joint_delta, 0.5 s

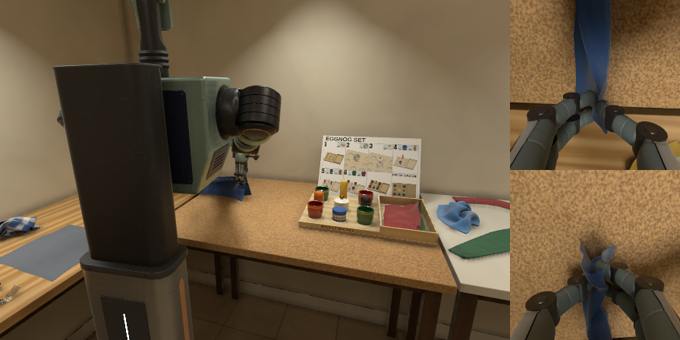R joints 62 -20 30 -7 -94 -155, 652 -24 90, -2 3 -100, -99 14 3, 0, tips 0 -6 146, 12 7 148, -12 9 148. L joints 55 -8 47 -5 -100 -2, 669 158 89, 2 0 -100, -99 14 -2, 0, tips 0 8 147, 12 -7 148, -12 -7 148. Torso joints 699. Base. Camera -596 -389 510, 93 23 -28, 23 -97 -2

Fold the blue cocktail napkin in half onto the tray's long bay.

R497500503499500499501t500511495i500492496m500489496 L497500503500500500500t500487494i500511495m500510495 T519 B500500500
